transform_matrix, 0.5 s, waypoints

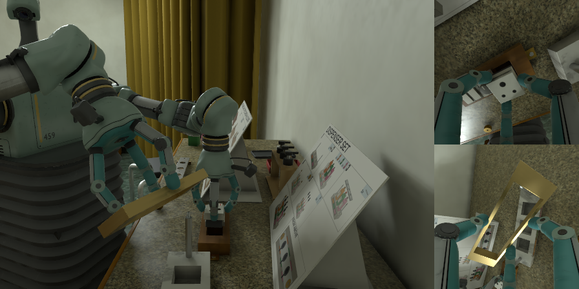R 604 -299 246, 63 -9 -77, -77 4 -64, 65, tips 0 -39 147, 32 27 149, -32 27 149. L 578 -12 87, 0 0 -100, 36 -93 0, 47, tips 0 27 145, 29 -17 146, -29 -17 146. Base. Camera 851 -658 430, -37 89 -25, 92 39 1
right matrix: -0.089 -0.771 0.631 0.604 -0.995 0.042 -0.089 -0.299 0.042 -0.636 -0.771 0.246; gripper: 0.065; thumb: 0.000 -0.039 0.147; index: 0.032 0.027 0.149; middle: -0.032 0.027 0.149
left matrix: 0.932 0.362 -0.004 0.578 0.362 -0.932 -0.002 -0.012 -0.005 0.000 -1.000 0.087; gripper: 0.047; thumb: 0.000 0.027 0.145; index: 0.029 -0.017 0.146; middle: -0.029 -0.017 0.146
base: 0.000 0.000 0.000

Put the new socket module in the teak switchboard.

right gripper: 0.050; thumb: 0.000 -0.009 0.137; index: 0.024 0.010 0.146; middle: -0.024 0.010 0.146
left matrix: 0.932 0.362 -0.003 0.579 0.362 -0.932 -0.003 -0.009 -0.004 0.002 -1.000 0.087; gripper: 0.032; thumb: 0.000 0.022 0.144; index: 0.008 -0.012 0.139; middle: -0.009 -0.011 0.139
